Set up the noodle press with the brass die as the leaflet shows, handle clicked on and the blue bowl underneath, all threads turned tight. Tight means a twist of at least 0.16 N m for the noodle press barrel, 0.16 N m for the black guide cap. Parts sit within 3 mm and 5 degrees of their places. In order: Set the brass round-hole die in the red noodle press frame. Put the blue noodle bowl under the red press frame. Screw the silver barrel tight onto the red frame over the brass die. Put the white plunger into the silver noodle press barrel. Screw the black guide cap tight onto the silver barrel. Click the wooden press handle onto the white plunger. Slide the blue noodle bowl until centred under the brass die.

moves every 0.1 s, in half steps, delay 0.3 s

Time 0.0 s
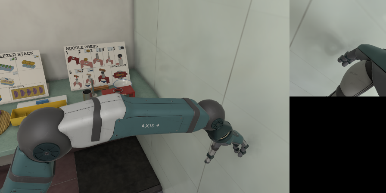C533 R570626362500600500595500532096t515488623i521606624m504606625e460564321

hold
R500498500
R500492500e500492500
R500482500e500482500
R500474500e500472500
R500468500e500464500
R500460500e500460500
R500452500e500458500
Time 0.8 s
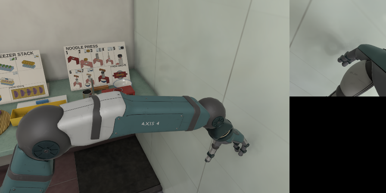C533 R570623362500600500595500532096t515488623i521606624m504606625e460563321

R500448500e499458498
R500452500e499458498
R500456500e500458500
R500458500e500458500
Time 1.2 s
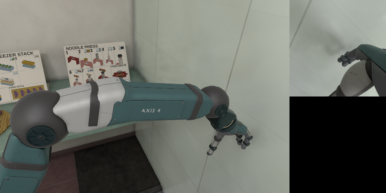C533 R570615362500600500595500532096t515488623i521606624m504606625e460554321

R500458500e500458500
R500458500e500458500
R500460500e500458500
R500460500e500458500
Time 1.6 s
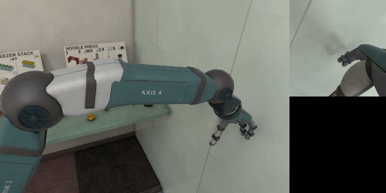C533 R570604362500600500595500532096t515488623i521606624m504606625e460545321

R500458500e500458500
R500458500e500458500
R500458500e500458500
R500460500e500458500
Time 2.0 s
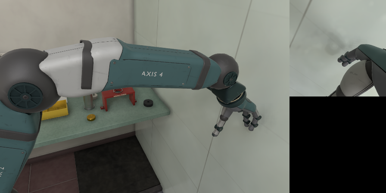C533 R570595362500600500595500532096t515488623i521606624m504606625e460536321

R500458500e500458500
R500458500e500458500
R500458500e500458500
R500458500e500458500
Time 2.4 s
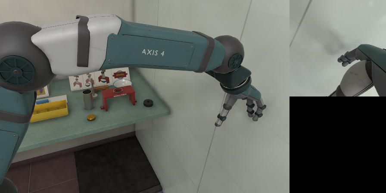C533 R570586362500600500595500532096t515488623i521606624m504606625e460526321

R500458500e500458500
R500460500e500458500
R498460501e500458500
R498460501e500458500
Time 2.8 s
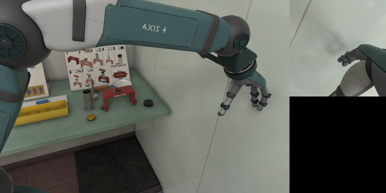C533 R570577362500600500595500532096t515488623i521606624m504606625e460517321

R500458500e500458500
R500458500e500458500
R500458500e500458500
R500462500e500458500
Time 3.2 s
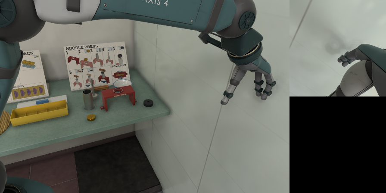C533 R570568362500600500595500532096t515488623i521606624m504606625e460508321

R500470500e500460500
R500480500e500472500
R500490500e500486500
hold
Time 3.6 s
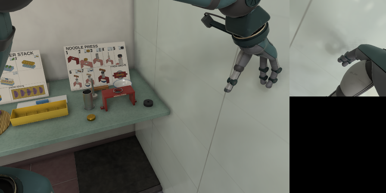C533 R570558362500600500595500532096t515488623i521606624m504606625e460498321

hold
R482508506500498500500t500503501i500497501m500496500
R463520514500494500500t500512501i500488501m500488500
R440534524500492500500m500488500
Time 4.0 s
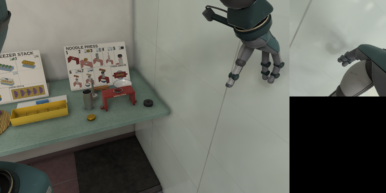C533 R570556362500600500595500532096t515488623i521606624m504606625e461494321

R425546531500490500500t500512500i500488500m500488500
R419552536500488500500t500511500i500490500m500488500
R416554538500486500500t500505500i500499500m500497500
R413554538500486500500t500514500i500492500m500496500
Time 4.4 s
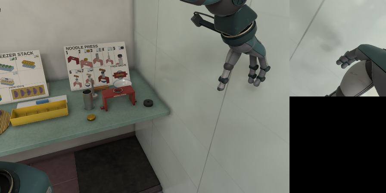C533 R563561365500600500594500535083t515498625i521595626m504596625e455492320

R413554538500486500500t500505500i500496500m500495500
R414554539498484501500i500496500m500495500
R414556539500484503500t500505500i500497500
R414554539501484502500t501523496i500486498m500494498
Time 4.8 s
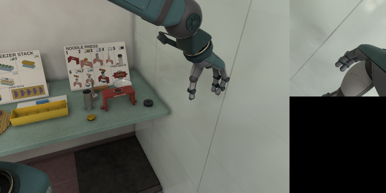C533 R544573373501600500590499544065t515508625i521588626m504588625e446489319

R411554539500482500500t500507499i500495499m500497499
R411554539500480500500t500492500i500503500m500500501
R412554540500480500500m500502501
R412554540500480503500t500490501
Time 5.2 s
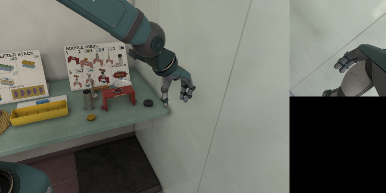C533 R526585380500600500584500555047t515519624i521579625m504582625e440487319

R411554539500480503500
R411556539501478502500
R411554539500478500500
R410554540500476500500
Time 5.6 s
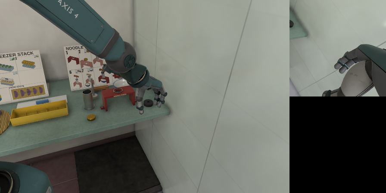C533 R507597388500600500574500567054t515512624i521582625m504582625e438487321

R410554540501476502500
R410554540501476502500
R410554540501476502500
R410554540501476502500
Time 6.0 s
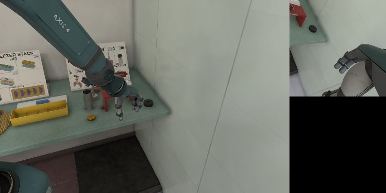C533 R488609396501600500561500579056t515511624i521582625m504582625e438488327

R410554540500474500500
R408554541500474500500
R407554540501476502500
R408554539501476502500
